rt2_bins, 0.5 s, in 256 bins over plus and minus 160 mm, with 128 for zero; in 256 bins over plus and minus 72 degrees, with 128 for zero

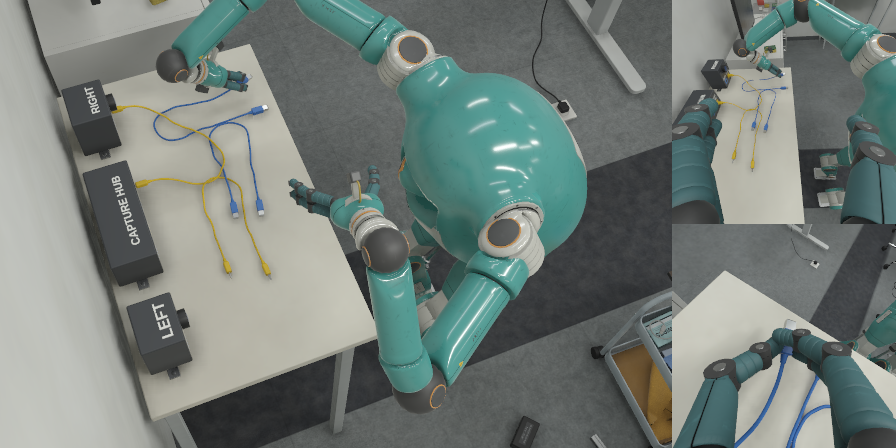R 387 -486 60, -65 -21 -73, -51 83 22, 0, tips 0 -9 144, 12 -3 142, -12 14 148. L 367 44 383, -2 -88 -47, -100 6 -8, 126, tips 0 75 145, 12 -74 147, -12 -74 147. Base. Camera 696 732 1621, -21 -43 -88, -92 39 3

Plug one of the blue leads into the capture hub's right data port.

0 170 170 137 132 129 182 255 128 128 128 128 128 128 128 128 128 128 128 128 128 128 128 0 128 128 128 128 128 128 128 128 128 128 128 128
